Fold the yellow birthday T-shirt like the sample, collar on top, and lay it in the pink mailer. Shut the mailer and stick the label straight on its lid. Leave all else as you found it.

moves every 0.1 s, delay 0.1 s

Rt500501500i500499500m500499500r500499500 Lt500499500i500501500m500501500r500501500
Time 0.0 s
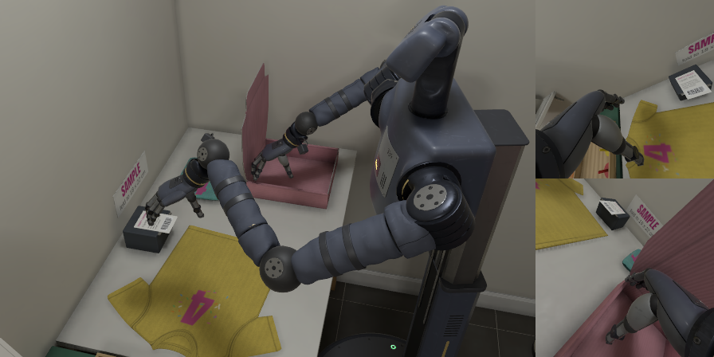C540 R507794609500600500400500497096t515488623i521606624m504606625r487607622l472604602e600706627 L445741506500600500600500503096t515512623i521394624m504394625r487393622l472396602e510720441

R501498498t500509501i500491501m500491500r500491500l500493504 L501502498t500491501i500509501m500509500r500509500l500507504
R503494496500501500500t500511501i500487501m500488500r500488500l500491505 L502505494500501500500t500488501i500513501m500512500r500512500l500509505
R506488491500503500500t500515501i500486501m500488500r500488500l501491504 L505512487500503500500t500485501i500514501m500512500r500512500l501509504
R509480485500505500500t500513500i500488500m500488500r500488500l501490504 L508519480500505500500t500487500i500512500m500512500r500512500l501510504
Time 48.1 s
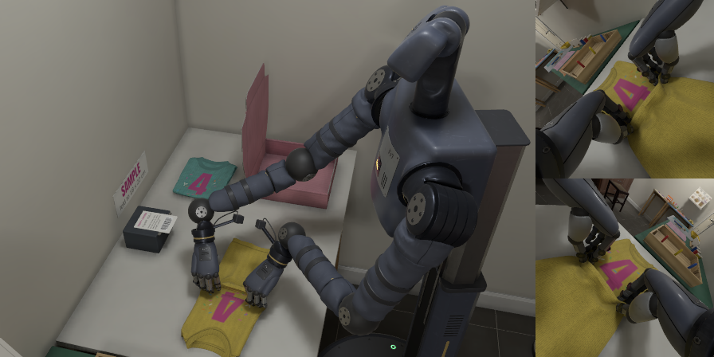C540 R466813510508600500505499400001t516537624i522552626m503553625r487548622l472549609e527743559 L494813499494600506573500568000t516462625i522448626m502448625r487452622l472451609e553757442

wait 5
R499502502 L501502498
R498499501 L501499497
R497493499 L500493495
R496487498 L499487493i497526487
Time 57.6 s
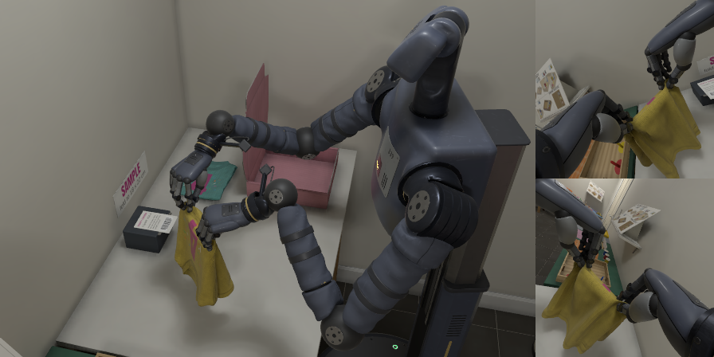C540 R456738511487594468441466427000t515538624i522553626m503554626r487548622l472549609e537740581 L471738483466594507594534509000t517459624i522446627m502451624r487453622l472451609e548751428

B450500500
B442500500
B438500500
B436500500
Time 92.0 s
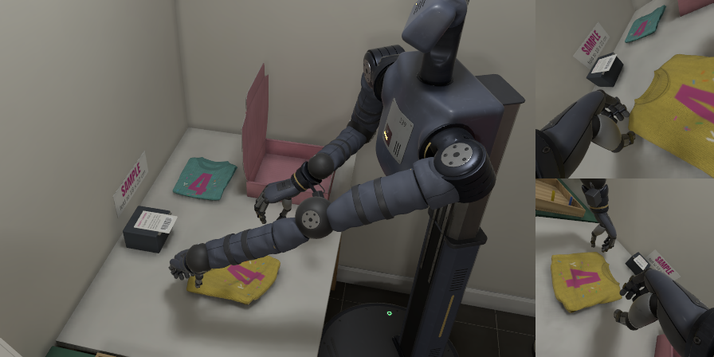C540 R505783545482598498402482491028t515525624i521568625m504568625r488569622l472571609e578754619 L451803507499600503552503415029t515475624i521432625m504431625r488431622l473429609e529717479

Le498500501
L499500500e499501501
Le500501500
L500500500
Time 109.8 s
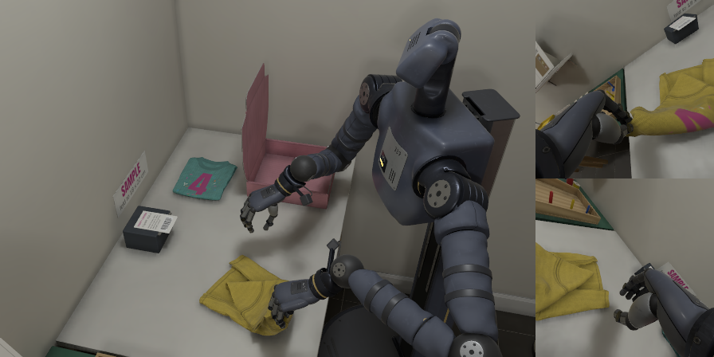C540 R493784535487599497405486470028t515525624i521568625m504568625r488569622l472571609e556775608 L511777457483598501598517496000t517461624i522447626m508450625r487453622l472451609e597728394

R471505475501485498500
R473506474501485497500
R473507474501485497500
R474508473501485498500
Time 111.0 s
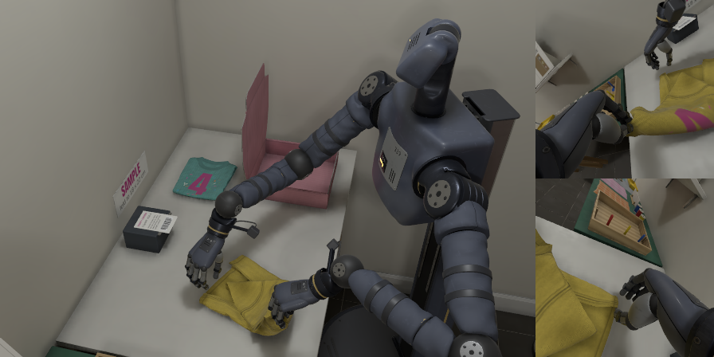C540 R461802500500600500441500419028t515525624i521568625m504568625r488569622l472571609e525761581 L511777457483598501598517496000t517461624i522447626m508450625r487453622l472451609e597728394

R498532496500496500500
R501525501
R501515501
R501507500
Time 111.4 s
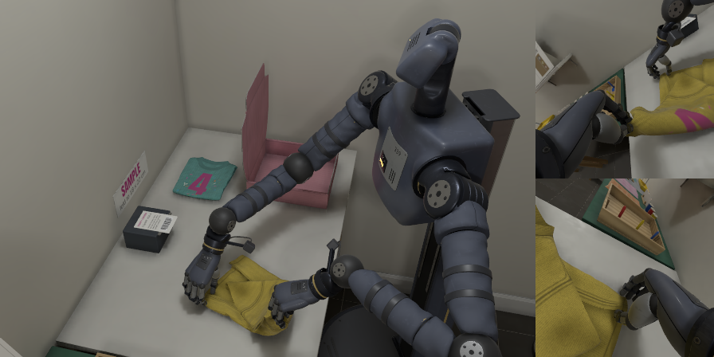C540 R461812499500600500444500417028t515525624i521568625m504568625r488569622l472571609e526762578 L511777457483598501598517496000t517461624i522447626m508450625r487453622l472451609e597728394

hold
hold
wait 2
R500501500
R500503500
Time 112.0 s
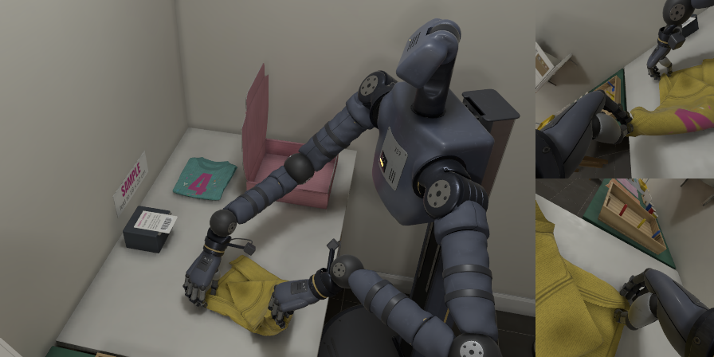C540 R461813499500600500444500417028t515525624i521568625m504568625r488569622l472571609e526762578 L511777457483598501598517496000t517461624i522447626m508450625r487453622l472451609e597728394

R500504500
R500504500
R500504500
hold
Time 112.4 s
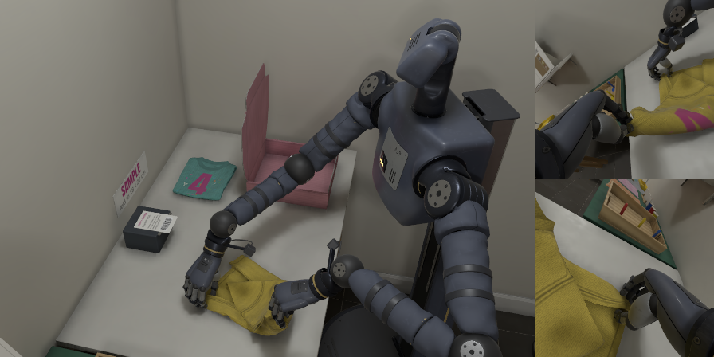C540 R461814498500600500444499417029t515525624i521568625m504568625r488569622l472571609e526762578 L512777457483598501598517496000t517461624i522447626m508450625r487453622l472451609e597728394

R500504501t500501500
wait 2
R500505501t500505500i500495500m500496500r500495500l500495500
hold
R500504501t500505500i500495500m500496500r500495500l500495500
Rt500505500i500495500m500496500r500495500l501494500
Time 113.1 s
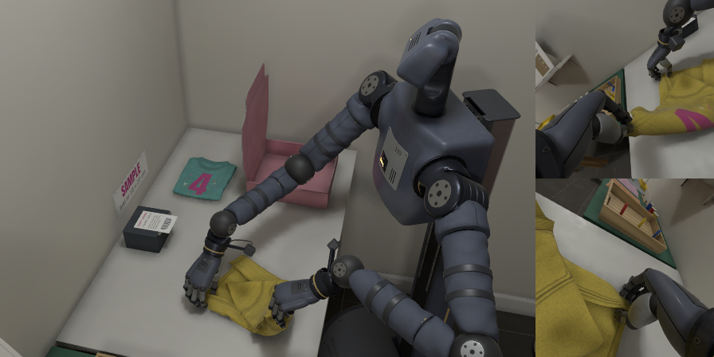C540 R461814498500600500444500417022t515527625i521564625m504564625r488564622l472567609e526762578 L512777457483598501598517496000t517461624i522447626m508450625r487453622l472451609e597728394

Rt500505500i500495500m500496501r500495500
Rt500505500i500494500m500496501r500495500l500495500
Rt500506500i500494500m500495500r500495500l500495500
Rt500506500i500494500m500495500r500495500l500495500
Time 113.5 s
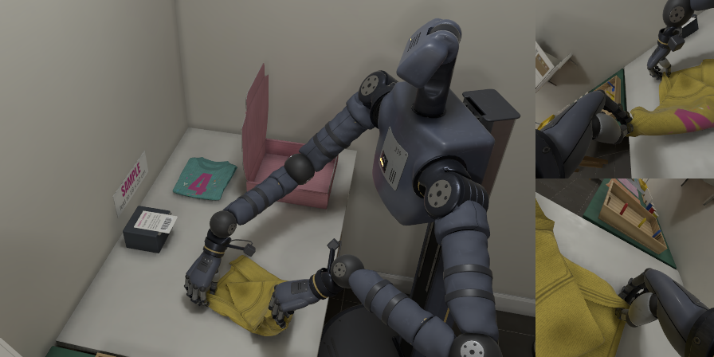C540 R461814498500600500444500417013t515531625i521558626m504560626r488559622l472560609e526762578 L512777457483598501598517496000t517461624i522447626m508450625r487453622l472451609e597728394

Rt500506500i500494500m500495500r500495500l500495500
Rt500507499i500493499m500495500r500495500l500495500
Rt500508499i500493498m500495499r500495500l500495500
Rt500503499i500493498m500494500r500494500l500494500
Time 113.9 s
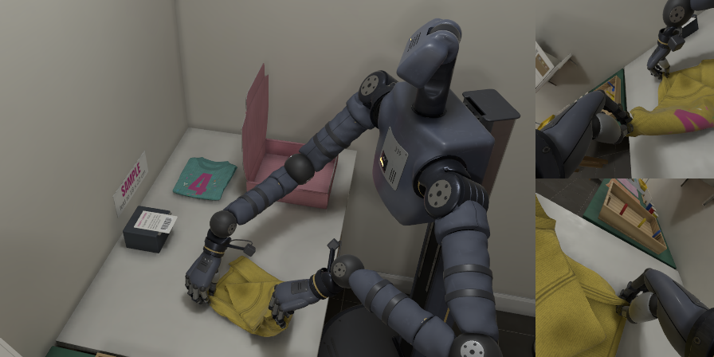C540 R461814498500600500444499417003t515535625i521553626m504554626r487552622l472554609e526762578 L512777457483598501598517496000t517461624i522447626m508450625r487453622l472451609e597728394

Rm500494500
Ri499498500m500494500
Rt502520493i498491496m501497497
Rt504536485i498483492m501494495
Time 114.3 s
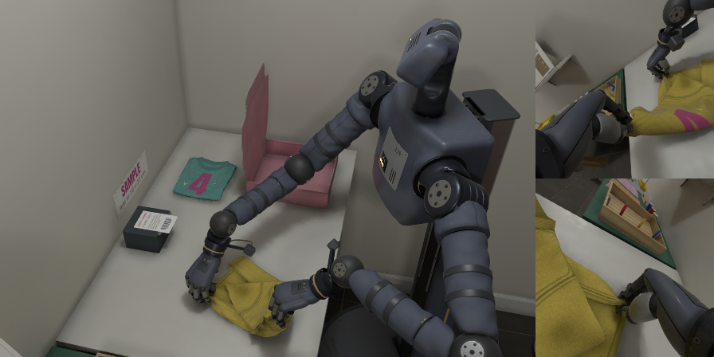C540 R461813498499600499444499417001t515534625i521551626m504549626r487547622l472549609e526762578 L512777457483598501598517496000t517461624i522447626m508450625r487453622l472451609e597728394

Rt506547475i498477488m501490493
Ri499477488
L499501500
hold
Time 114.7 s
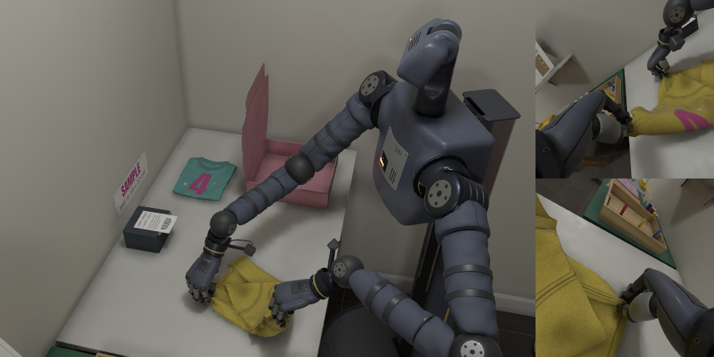C540 R461814498500600500444499417000t515538625i521553626m504550625r487547622l472549609e526762578 L512777457483598501598517496000t517461624i522447626m508450625r487453622l472451609e597728394

Ri498473487
Rt506544475
Rm501488494
Ri497472486
hold
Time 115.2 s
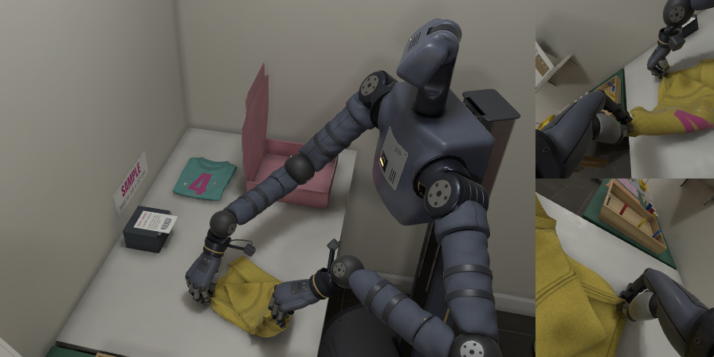C540 R461814498499600500444499417000t517538625i522553626m508550626r487547622l472549609e526762578 L512777457483598501598517496000t517461624i522447626m508450625r487453622l472451609e597728394

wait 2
R501501501
R501496502501500499500
R501488503
R502479505
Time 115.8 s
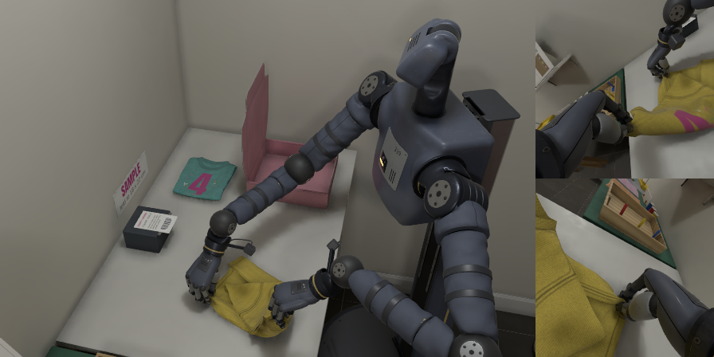C540 R461812499500600500444500417000t517538625i522553626m508551626r487547622l472549609e526762579 L511777457483599501598517496000t517461624i522447626m508450625r487453622l472451609e597728394

R503473509500503500500
R503470513500505500500
R503472517500506499500
R503474520500506499500
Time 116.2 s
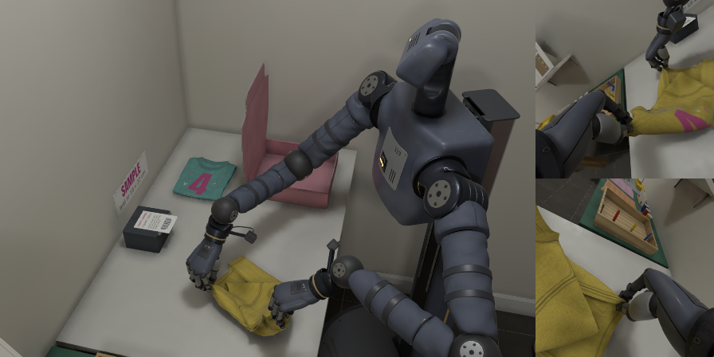C540 R462800503500600500440500420000t517538625i522553627m508551626r487547622l472549609e526762585 L511777457483598501598517496000t517461624i522447626m508450625r487453622l472451609e597728394

R503478520500505500500
R503483518500504500500
R502489514501503500500
R502494508
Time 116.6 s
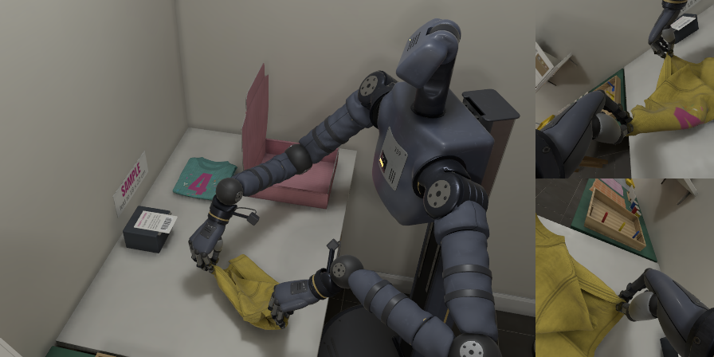C540 R463792512500600500434500425000t517538625i522553627m508551626r487547622l472549609e526762591 L511777457483598501598517496000t517461624i522447626m508450625r487453622l472451609e597728394

R501498504500501499500
R500499501
hold
hold
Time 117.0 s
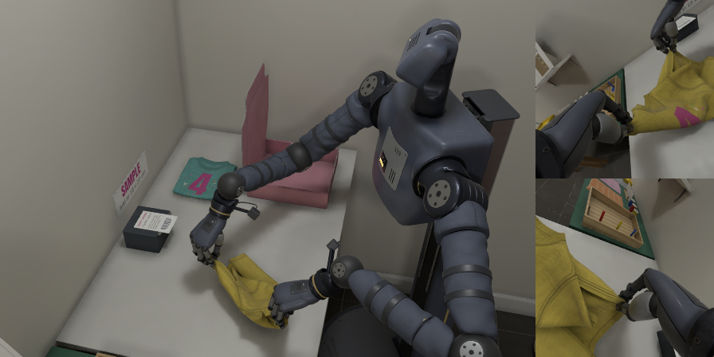C540 R464791513501600500433501425000t517538625i522553627m508551626r487547622l472549609e526762592 L511777457483598501598517496000t517461624i522447626m508450625r487453622l472451609e597728394

hold
L500499500
R500499500 L500495499500499500500
R500498501499501501500 L499490498
R499494502499503502500 L498481496500499501500
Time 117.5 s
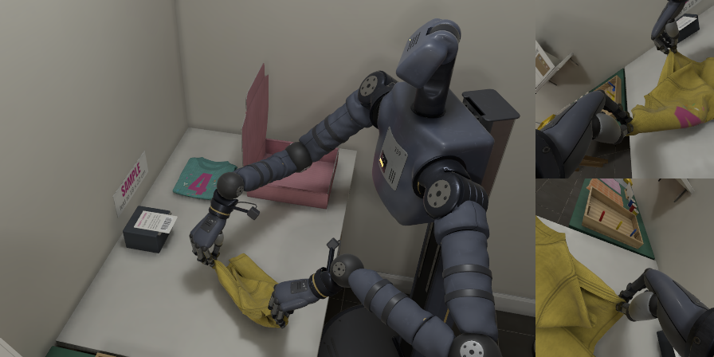C540 R463790513500600500433500426000t517538625i522553627m508551626r487547622l472549609e527762592 L511775457483598501598517497000t517461624i522447626m508450625r487453622l472451609e596727394

R499492504498504502500 L496472495500499502500
R498488505498505503500 L494465494500499502500
R498485507498505503500 L492461493500499502500
R497482509497506503500 L490460492500498502500
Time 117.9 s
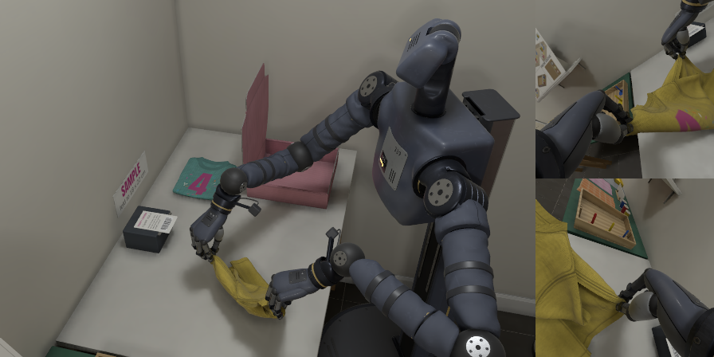C540 R463785515496600497428495431000t517538625i522553627m508551626r487547622l472549609e527762594 L508761454480598500598520498000t517461624i522447626m508450625r487453622l472451609e596722392

R497481510497506503500 L488461493500498503500
R497478511497507503500 L485462495500498503500
R497475513497507504500 L482462496500498503500
R496471516497509504500 L479464497500499503500e479496502
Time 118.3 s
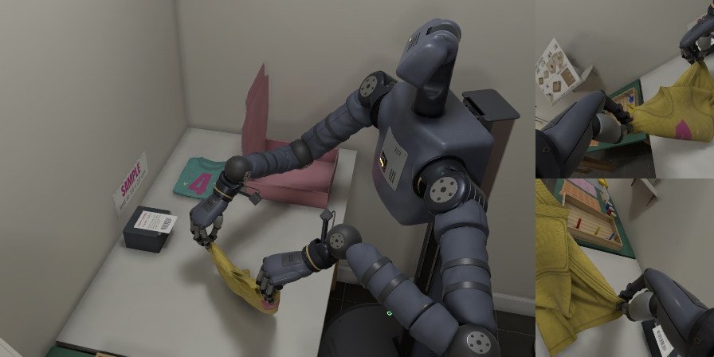C540 R461775520490599493422488439000t517538625i522553627m508551626r487547622l472549609e528762598 L502744452476597500597524501000t517461624i522447626m508450625r487453622l472451609e590719392

R495467517497510505500 L477467498500499503500
R495464519498511505500 L476472499500499503500
R495464520498511504500 L475476500500500503500
R495464520498510504500 L473479501500500503500
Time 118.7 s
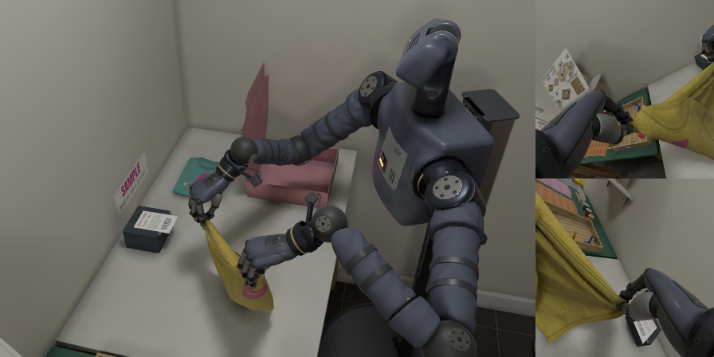C540 R459760528482598491414480453000t516538625i522553627m508551626r487547622l472549609e527760600 L491731451472596500596528502000t517461624i522447626m508450625r487453622l472451609e580719395

R495464521498509504500 L473481501
R496464521499510504500 L472483501500500502500
R496464522499510504500 L470484501500500503500
R497465522498510504500 L468486502499500503500
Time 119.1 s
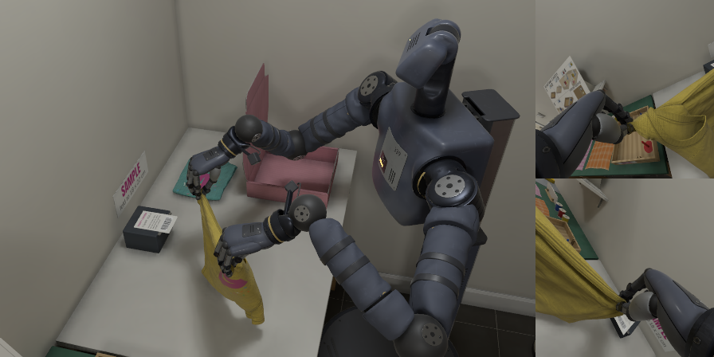C540 R457744537475596492410473466000t516538625i522553627m508551626r487547622l472549609e523756602 L478724452469595500595531502000t517461624i522447626m508450625r487453622l472451609e568719399

R497465522498511504500 L466487502499500503500
R499467521499512504500 L464488504500501504500
R500468521500512505500 L462489507500502504500e475496515
R500471519500511505500 L462491511500502504500
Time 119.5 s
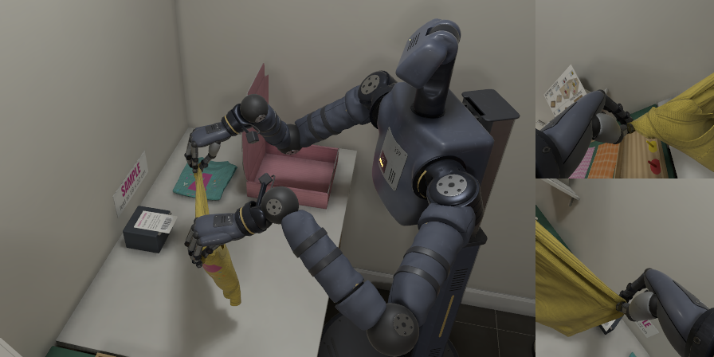C540 R456730546467594495407466483000t516539625i522553627m508551626r487547622l472549609e519751603 L462718454465594501594535500000t517461624i522447626m508450625r487453622l472451609e556718406

R500474518500511504500 L463492515500503504500
R500477517500511504500 L463494517500503503500
R500480515500510504500 L464495518500502503500
R500483513500508503500 L467497517500502504500
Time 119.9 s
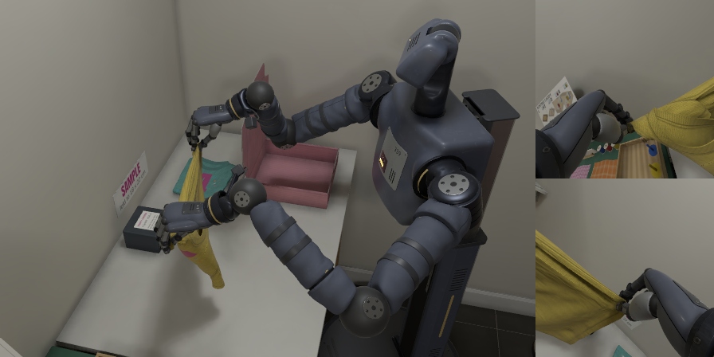C540 R455719554461592500408461498000t516539625i522553627m508551626r487547622l472549609e515746603 L446716462461592503592539496000t517461624i522447626m508450626r487453622l472451609e545717415

R500486510500507503500 L472498515
R501491507500505502500 L481499510499501502500
R501495504500503501500t505543475 L489500506
R501497502 L495500502
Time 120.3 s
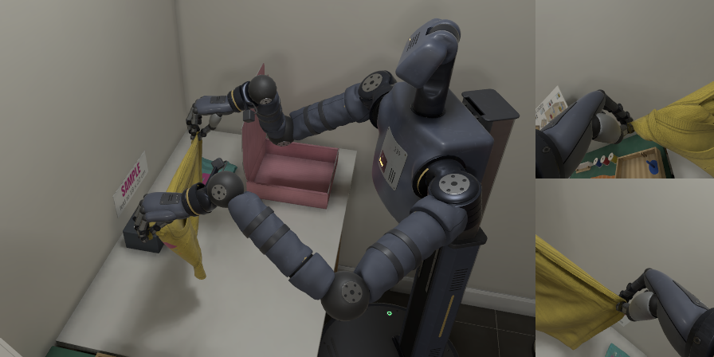C540 R455715557458591503409458505000t516539625i522553627m508551626r487547622l472549609e514744603 L437715467459591503591541494000t517461624i522447626m508450626r487453622l472451609e539716422

L499500499500500501500
hold
hold
hold
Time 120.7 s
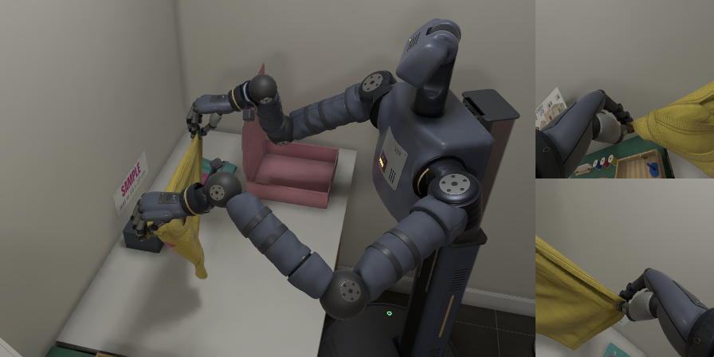C540 R455715557458591503409458505000t516539625i522553627m508551626r487547622l472549609e514744603 L437715467458591503591542494000t517461624i522447626m508450626r487453622l472451609e539716422

hold
hold
hold
hold
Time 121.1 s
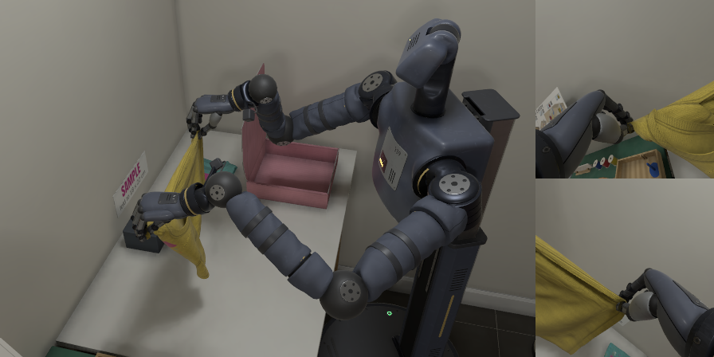C540 R455715557458591503409458505000t516539625i522553627m508551626r487547622l472549609e514744603 L437715467458591503591542494000t517461624i522447626m508450626r487453622l472451609e539717422

hold
hold
hold
hold
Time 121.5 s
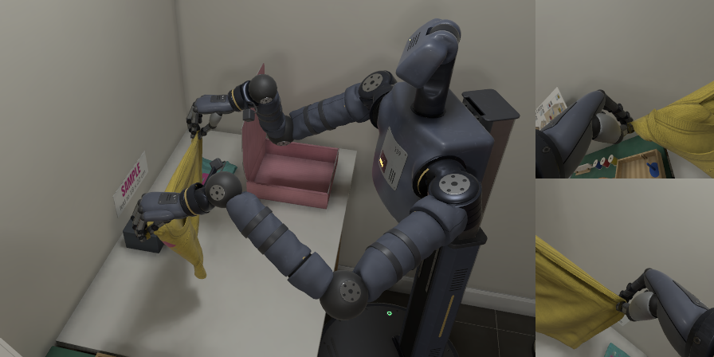C540 R455715557458591503409458505000t516539625i522553627m508551626r487547622l472549609e514744603 L437715467458591503591542494000t517461624i522447626m508450626r487453622l472451609e539717422

hold
hold
hold
hold
R500498500 L500500500500500502500
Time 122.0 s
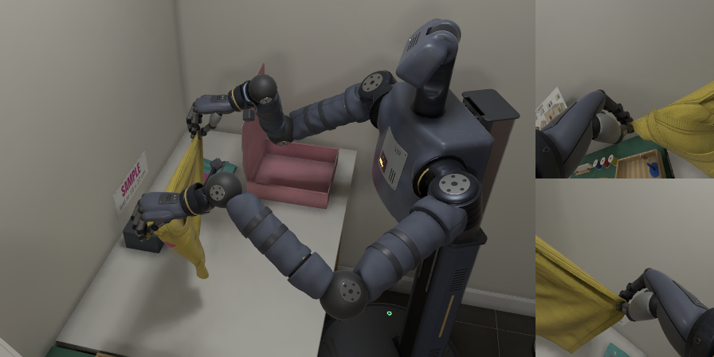C540 R455715557458591503409458505000t516539625i522553627m508551626r487547622l472549609e514744603 L437715467458591503591542494000t517461624i522447626m508450626r487453622l472451609e539717422

R500497500500500501500 L501500500501500504500
R501494500500500502500 L502501500501500507500
R501492500 L502502501501501511500
R501490499500500502500 L503503501501501514500
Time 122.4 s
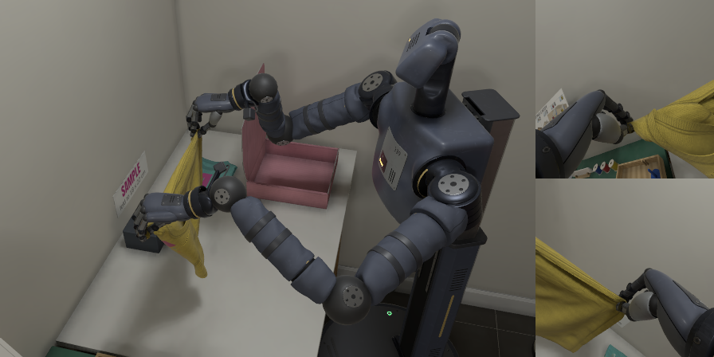C540 R455713557456590503410456505000t516539625i522553627m508551626r487547622l472549609e513743602 L437715467449586504585552494000t517461624i522447626m508450626r487453622l472451609e541721420

R500489499500500502500e495492501 L503503502502501516500
R500488499500500502500 L503503502502501516500e514521494
R500488500500500502500 L502503502502501516500
R501488499500500503500 L502504502502501516500
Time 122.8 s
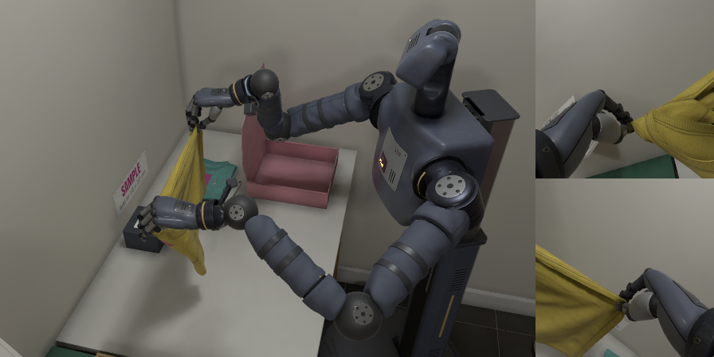C540 R455708557454589503412454505000t516539625i522553627m508551626r487547622l472549609e511740602 L437716468430571507571570494000t517461624i522447626m508449626r487453622l472451609e547730418

R501489499500501503500 L503504502502501516500
R501489499500500502500 L503503502501501516500
R500489499500500502500 L502503502501501516500
R500489499500500503500 L501504502502501516500m497512493
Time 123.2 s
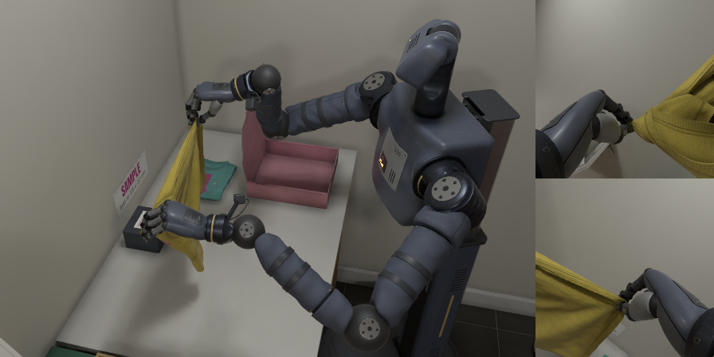C540 R455703556450587503413450505000t516539625i522553627m509551626r487547622l472549609e509737601 L438717469415552511552585495000t517460624i522447626m508449626r487453622l472451609e553744422

R500488499 L501504502502500516500
R501488499500500502500 L502504502502500517500
R501489499500500503500 L502503502502501517500
R500488499500500503500 L501504502502501516500
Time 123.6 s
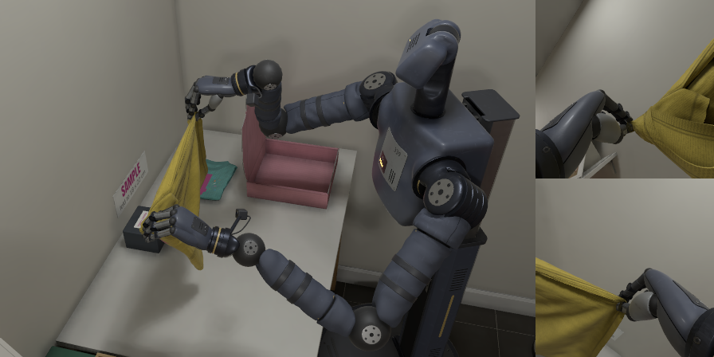C540 R455698556447585503415447505000t516539625i522553627m509551626r487547622l472549609e508734600 L438717470405529513529596498000t517460624i522447626m507449626r487453622l472451609e558761436

R500488500500500502500 L501504502501500516500
R500489500500500502500 L501505501501500516500
R500489499500500503500 L501505502502501516500
R501489499 L501504502502501515500
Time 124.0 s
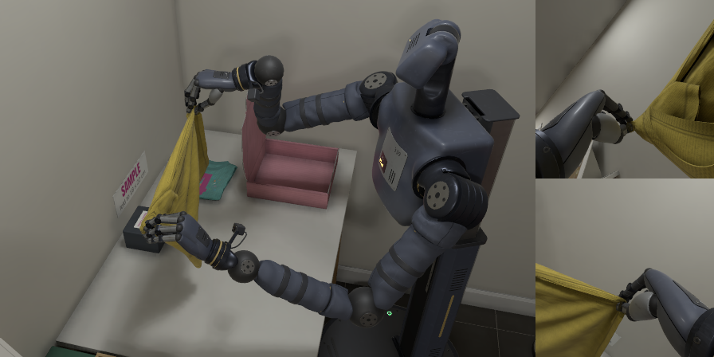C540 R455693555444583503417444505000t516539625i522553627m509551626r487547622l472549609e506732599 L438718471401506515506600500000t517460624i522447626m507449626r487453622l472451609e559771463

R501491499500500502500 L501503502501500513500
R500494499 L501501501501500509500e496497517
R500496499 L500500500501500506500
hold
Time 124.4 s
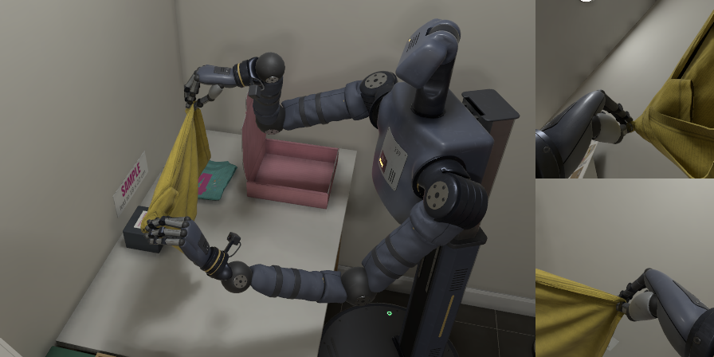C540 R455690555443582503418443505000t516539625i522553627m509551626r487547622l472549609e506730598 L439719472401491515492600501000t517460624i522447626m507449626r487453622l472451609e558770473

hold
hold
hold
hold
